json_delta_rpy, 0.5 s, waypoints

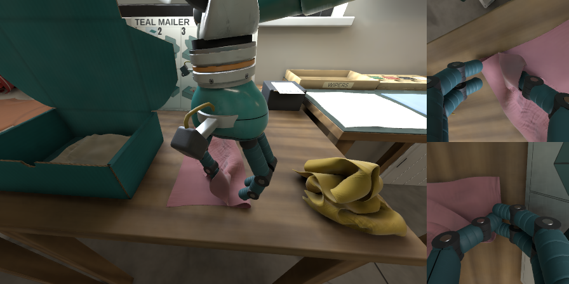R 626 -101 27, 0 0 -100, 96 -28 0, 0, tips 0 -4 144, 12 2 145, -12 1 144. L 327 -75 52, -9 -10 -99, 67 73 -13, 35, tips 0 27 146, 12 -25 147, -12 -26 146. Base. Head -12 38. Camera 190 -18 240, 77 -16 -61, -21 -98 0

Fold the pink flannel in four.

{"right": {"position": {"x": -3.3, "y": 7.0, "z": 12.3}, "grip": 0.22, "thumb": {"thumb_x": 0.0, "thumb_y": -20.0, "thumb_z": 1.7}, "index": {"index_x": 0.0, "index_y": 20.9, "index_z": 1.8}, "middle": {"middle_x": 0.0, "middle_y": 21.6, "middle_z": 2.5}}, "left": {"position": {"x": 6.7, "y": 17.2, "z": 21.0}, "rotation": {"roll": 2.9, "pitch": -2.5, "yaw": -17.9}, "thumb": {"thumb_x": 0.0, "thumb_y": 0.0, "thumb_z": 0.1}, "index": {"index_x": 0.0, "index_y": -0.8, "index_z": -0.3}, "middle": {"middle_x": 0.0, "middle_y": 0.2, "middle_z": 0.0}}}
